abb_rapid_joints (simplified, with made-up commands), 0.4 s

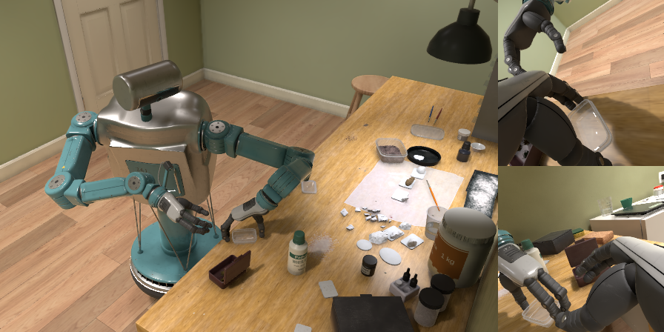R joints 99 -3 -72 90 -142 42 -78, 544 275 80, -18 86 -47, 95 28 15, 58, tips 15 10 124, 21 83 126, 4 83 125. L joints 94 75 -50 91 118 -93 -57, 526 384 19, 0 0 -100, -21 98 0, 85, tips 15 4 124, 21 -96 125, 4 -97 125. Torso joints 68. Camera 1485 517 901, -83 -10 -55, -13 99 1
T_ROB_R: MoveAbsJ [98.9,-3.4,-72.4,89.9,-142.0,42.4,-77.8], v10, fine, tool0;
T_ROB_R: g_MoveTo 57.9;
T_ROB_R: Set_thumb [15.1,10.3,124.5];
T_ROB_R: Set_index [21.1,83.0,125.7];
T_ROB_R: Set_middle [4.2,83.4,125.4];
T_ROB_L: MoveAbsJ [94.4,74.6,-50.4,91.5,118.1,-92.8,-56.6], v10, fine, tool0;
T_ROB_L: g_MoveTo 85.2;
T_ROB_L: Set_thumb [15.1,3.7,124.2];
T_ROB_L: Set_index [21.3,-96.5,125.5];
T_ROB_L: Set_middle [4.2,-96.6,125.4];
Set_torso [67.6];

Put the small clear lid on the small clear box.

T_ROB_R: g_MoveTo 58.2;
T_ROB_R: Set_thumb [15.2,9.9,124.5];
T_ROB_R: Set_middle [4.1,83.6,125.4];
T_ROB_L: MoveAbsJ [97.5,73.1,-49.0,89.9,117.9,-96.6,-54.4], v60, fine, tool0;
T_ROB_L: g_MoveTo 85.3;
T_ROB_L: Set_thumb [15.3,3.7,124.3];
T_ROB_L: Set_index [21.2,-96.7,125.4];
T_ROB_L: Set_middle [4.3,-96.9,125.4];
